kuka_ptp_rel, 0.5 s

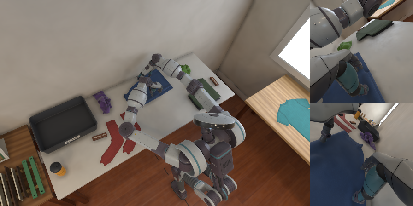R joints 117 12 -59 37 96 -80 -72, 996 -37 47, 10 3 -99, 0 100 3, 90, tips 21 2 153, 30 113 155, 6 113 155. L joints 112 29 -70 86 100 -71 -38, 789 -32 51, 0 -2 -100, 0 100 -2, 60, tips 21 -17 153, 30 -98 155, 6 -98 155. Torso joints 272. Base. Camera -38 685 1546, 41 -36 -84, -56 -83 8

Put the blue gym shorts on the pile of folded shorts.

R: PTP_REL {A1 -0.44, A2 0.36, A3 0.05, A4 0.81, A5 -0.12, A6 0.21, A7 0.26}
R: GRIP(100.2)
R: SET_thumb({thumb_x -0.3, thumb_y -5.4, thumb_z -0.1})
R: SET_index({index_x 0.0, index_y 5.0, index_z 0.0})
R: SET_middle({middle_x 0.0, middle_y 5.0, middle_z 0.0})
L: PTP_REL {A1 -0.29, A2 -0.05, A3 -0.03, A4 -0.15, A5 -0.18, A6 0.16, A7 -0.24}
L: GRIP(59.7)
